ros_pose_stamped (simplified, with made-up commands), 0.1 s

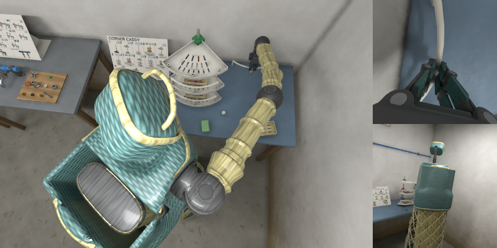R 965 57 76, 0 0 -100, -84 -54 0, 11. Base. Camera 52 -221 1297, 22 27 -94, 66 -75 -6
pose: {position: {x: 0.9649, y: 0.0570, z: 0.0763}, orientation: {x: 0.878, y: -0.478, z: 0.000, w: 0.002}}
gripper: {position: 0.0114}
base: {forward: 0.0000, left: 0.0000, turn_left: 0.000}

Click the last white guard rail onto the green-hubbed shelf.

pose: {position: {x: 0.9642, y: 0.0573, z: 0.1010}, orientation: {x: 0.878, y: -0.478, z: -0.001, w: 0.001}}
gripper: {position: 0.0000}
